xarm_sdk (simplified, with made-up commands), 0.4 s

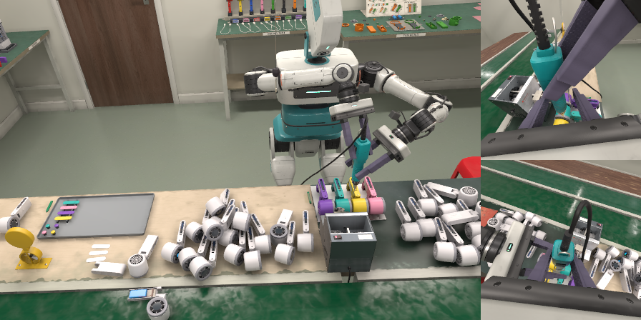R 587 60 1016, 58 17 -80, 25 -97 -2, 45. L 583 49 948, 20 -81 -55, -97 -25 1, 60. Base. Camera 1541 -282 1752, -79 -3 -61, 0 100 -6
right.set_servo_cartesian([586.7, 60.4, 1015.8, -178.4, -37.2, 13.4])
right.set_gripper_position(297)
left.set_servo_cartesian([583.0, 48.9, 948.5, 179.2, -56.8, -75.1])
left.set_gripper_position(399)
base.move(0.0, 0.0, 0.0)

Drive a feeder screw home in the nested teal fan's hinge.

right.set_servo_cartesian([638.2, 4.0, 1035.3, -178.8, -37.5, 13.6])
right.set_gripper_position(230)
left.set_servo_cartesian([625.4, 15.3, 980.1, 179.6, -56.8, -75.4])
